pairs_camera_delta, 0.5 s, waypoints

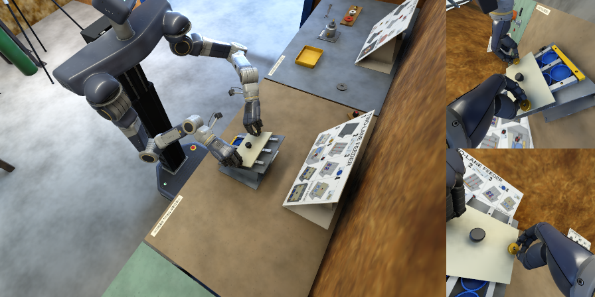R 56 59 983, 50 67 55, 56 24 -79, 0, tips 12 41 121, 23 60 125, 5 50 120, -10 43 56, -22 42 51. L 151 -73 1048, 51 67 54, 43 -74 52, 0, tips 5 -52 116, 23 -55 124, 9 -55 125, -10 -43 56, -22 -41 51. Base. Camera 1008, -10 -53 -84

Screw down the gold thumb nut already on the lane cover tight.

R: position x=+1 y=-2 z=+1 rotation rx=+0.1 ry=+0.0 rz=+0.0 grip=+1 thumb thumb_x=+7 thumb_y=+27 thumb_z=-11 index index_x=-3 index_y=-19 index_z=-7 middle middle_x=+0 middle_y=-7 middle_z=-3 ring ring_x=+0 ring_y=-1 ring_z=+0 little little_x=+1 little_y=-1 little_z=+1 | L: position x=+1 y=-2 z=+1 rotation rx=+0.1 ry=+0.0 rz=+0.0 thumb thumb_x=+13 thumb_y=-16 thumb_z=-7 index index_x=-3 index_y=+17 index_z=-7 middle middle_x=-4 middle_y=+18 middle_z=-9 ring ring_x=+0 ring_y=+0 ring_z=+0 little little_x=+0 little_y=+0 little_z=+0 | base forward=+0 left=+0 turn_left=+0.1
